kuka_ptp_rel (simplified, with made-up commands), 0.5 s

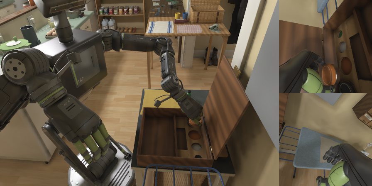R joints 91 66 -48 108 -101 102 -145, 452 -339 394, 0 0 -100, 100 0 0, 46, tips 15 16 124, 21 77 125, 4 77 125, -12 78 122, -28 80 109. L joints 79 35 -94 97 34 -63 33, 591 148 98, 29 42 -86, -82 57 0, 35, tips 15 -13 125, 15 -80 125, 6 -45 63, -10 -43 56, -22 -41 51. Torso joints 424. Base. Camera 714 -523 761, -43 67 -60, 86 50 -5

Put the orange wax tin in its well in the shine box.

R: PTP_REL {A1 0.01, A2 0.02, A3 0.01, A4 0.07, A5 0.02, A6 0.02, A7 0.04}
R: GRIP(46.5)
L: PTP_REL {A1 -4.20, A2 -4.98, A3 -0.63, A4 -6.67, A5 -4.35, A6 2.84, A7 1.50}
L: GRIP(19.9)
